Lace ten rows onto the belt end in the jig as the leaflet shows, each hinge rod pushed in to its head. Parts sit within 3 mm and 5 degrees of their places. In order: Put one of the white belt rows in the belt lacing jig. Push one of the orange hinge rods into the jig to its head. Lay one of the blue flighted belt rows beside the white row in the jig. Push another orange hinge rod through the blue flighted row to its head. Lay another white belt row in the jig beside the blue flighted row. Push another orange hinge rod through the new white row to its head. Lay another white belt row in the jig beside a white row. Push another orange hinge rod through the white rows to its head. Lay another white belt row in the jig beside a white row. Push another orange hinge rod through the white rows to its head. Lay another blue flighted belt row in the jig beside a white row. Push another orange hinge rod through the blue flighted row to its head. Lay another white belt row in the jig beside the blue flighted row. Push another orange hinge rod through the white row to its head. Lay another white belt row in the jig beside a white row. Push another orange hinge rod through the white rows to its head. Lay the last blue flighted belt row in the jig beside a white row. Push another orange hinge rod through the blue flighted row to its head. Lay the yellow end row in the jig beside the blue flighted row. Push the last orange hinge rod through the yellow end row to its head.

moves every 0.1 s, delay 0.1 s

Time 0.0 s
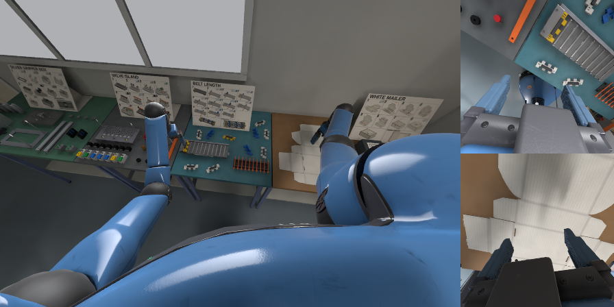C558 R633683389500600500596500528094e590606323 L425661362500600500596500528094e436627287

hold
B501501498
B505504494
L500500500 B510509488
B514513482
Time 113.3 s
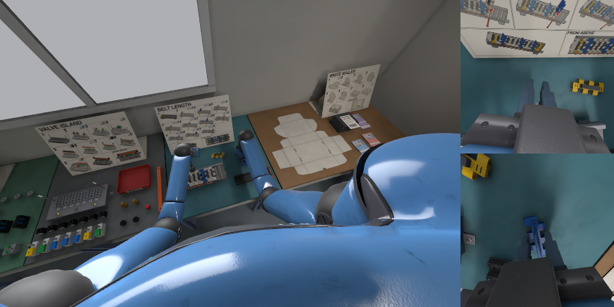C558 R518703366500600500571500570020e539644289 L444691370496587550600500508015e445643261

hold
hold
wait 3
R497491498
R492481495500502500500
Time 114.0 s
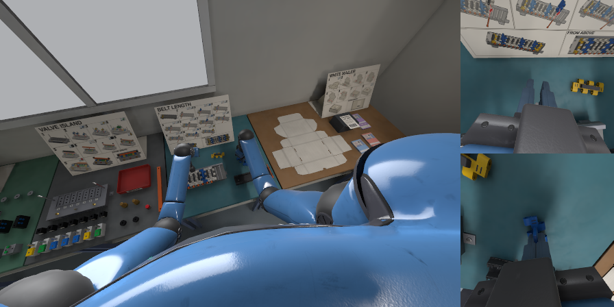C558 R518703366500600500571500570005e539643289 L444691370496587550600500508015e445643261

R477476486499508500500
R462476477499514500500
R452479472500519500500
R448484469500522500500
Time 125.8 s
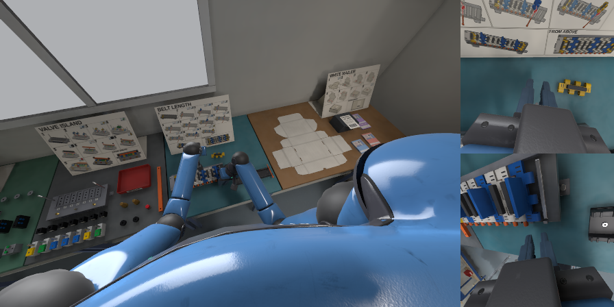C558 R489695325462592489588540527015e547649261 L457691373496587550600500508023e448642264

R555498507502500491500 L552503514
R557499509502500490500 L540502511
R558500510503500488500 L526501507
R558501510503500487500 L512500503
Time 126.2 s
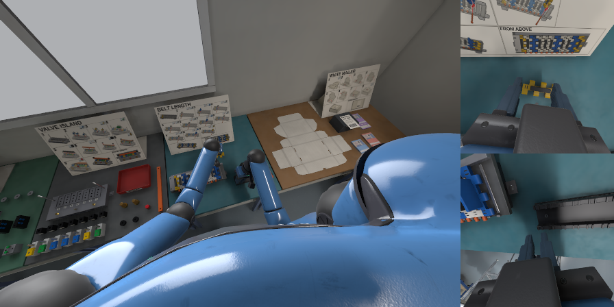C558 R516694329476597493593525528015e548649255 L477693379496587550600500508054e457636273

R557501510503500488500 L503499500
R557500511503500488500
R557501511503500489500
R554501511503500491500
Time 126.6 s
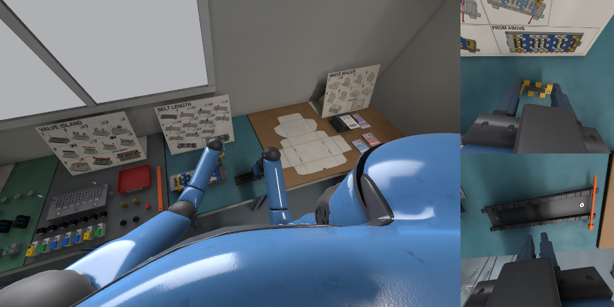C558 R542695334492600498595508529015e548649256 L479693379496587550600500508054e458636274

R549501510502500492500
R537500507
R524500504501500497500
R512500503
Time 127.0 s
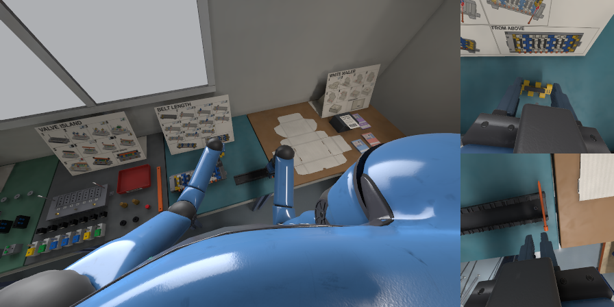C558 R558695337499600500596501529015e547649258 L478693379496587550600500508054e457636273

hold
hold
hold
R504509496 L500506501494500500506
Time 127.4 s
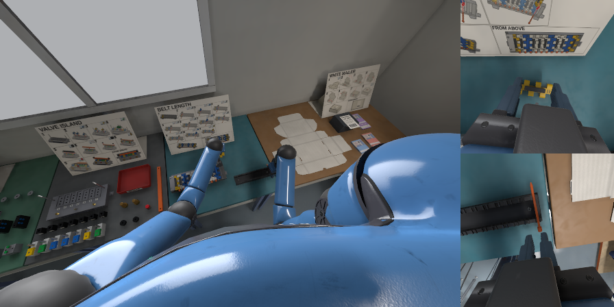C558 R559695337500600500596500529015e548649259 L478693379496587550600500508054e458636273

R507518494 L500513501488500499500
R506520496 L501516501484500499500
R502516498 L501518500482500499500
R500510499 L500517500488500499500
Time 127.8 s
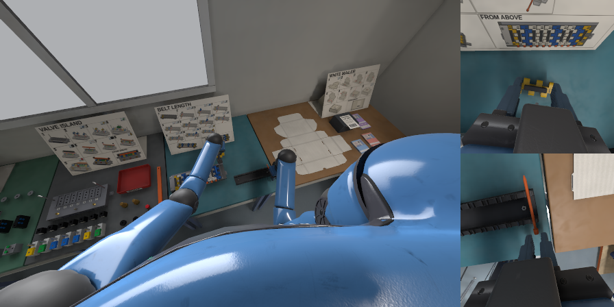C558 R561703335500600500596500529015e547649257 L479700380497596529600500508060e460626287

R500504500500500500486 L499514499496500499460
L499508498499500500460
L500501499500500500460
hold
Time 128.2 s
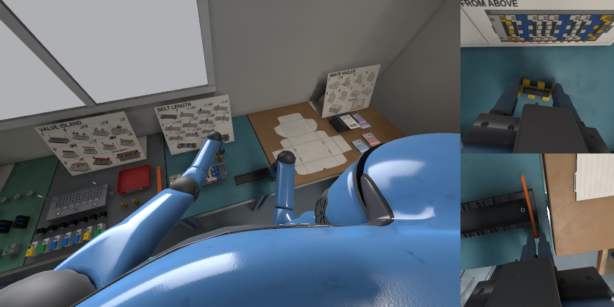C558 R561704335500600500596500529007e547649257 L478704379498597525600500508060e460623291

hold
L500500500500500500460
L500500500500500500490
L500500500500500500490
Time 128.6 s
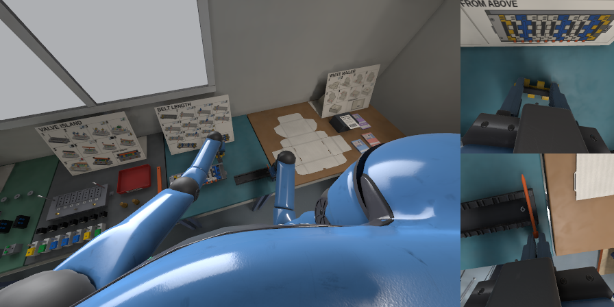C558 R561704335500600500596500529007e547649256 L478704379498597526600500508047e460623290

L500500499500500500490
hold
hold
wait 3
L500491499500502500500
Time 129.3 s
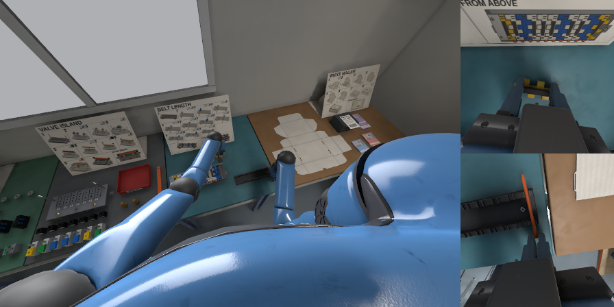C558 R561704335500600500596500529007e547649257 L478704379498597526600500508047e460623290

L501481498499506500500
L503475491498516501500
L504473484497526502500
L506478477497531501500
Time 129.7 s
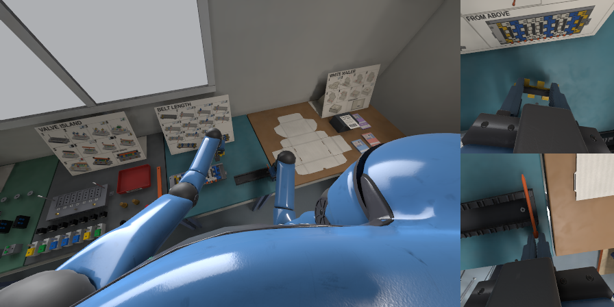C558 R561704335500600500596500529007e547649256 L480694375502597523599501484047e458628284

L507485474497533500500
L507492473497534500500
L508495474498534500500
L508498473499533499500
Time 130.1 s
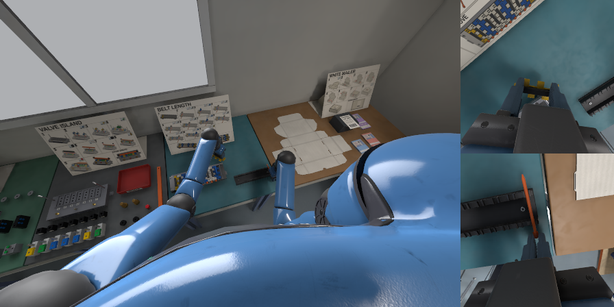C558 R561704335500600500596500529007e547649257 L483689364512598516578500438047e456634277

L508499472500533498500
L508500470501532497500
L508501469502529497500
L507501472502522498500
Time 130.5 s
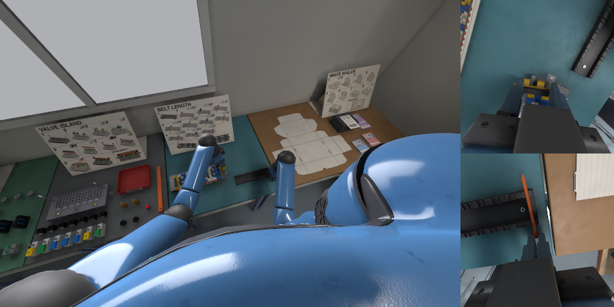C558 R561704335500600500596500529007e547649257 L486689351522597510540500408047e454640268

L506500478501513498500
L503499488500506499500
hold
hold
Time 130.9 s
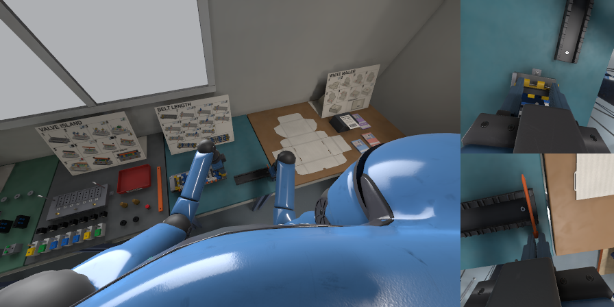C558 R561704335500600500596500529007e547649257 L488689345525597508528500404047e453642264

hold
L500500500
hold
L499503499
L498509499500500499500
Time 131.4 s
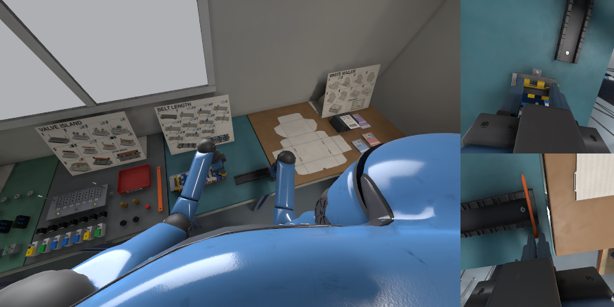C558 R561704335500600500596500529007e547649257 L488689345525597507529500404047e453642264

L498513500
L499512500
L500509500
L500505500
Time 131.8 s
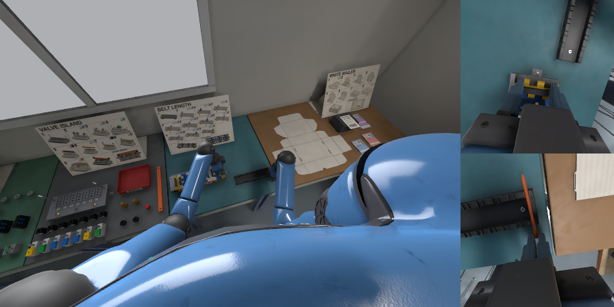C558 R561704335500600500596500529007e547649257 L487694345526596507529500404047e453642263

L500502499500500499510
L500501499500500499507
L500501499500500500500
hold
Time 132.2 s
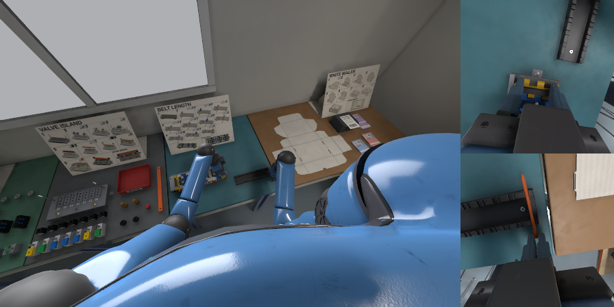C558 R561704335500600500596500529007e547649257 L487695345526596508529500404047e453642263

hold
hold
hold
hold
hold
